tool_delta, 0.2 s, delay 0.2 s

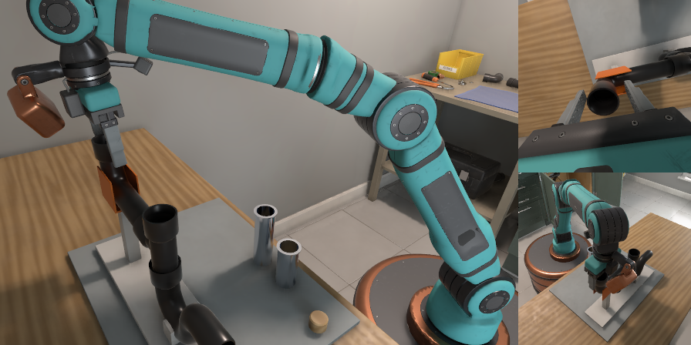R -241 292 571, 9 99 5, 60 -1 -80, 70. Camera 529, 2 50 87, 100 -4 0

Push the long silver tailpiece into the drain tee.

R512499499500497501500
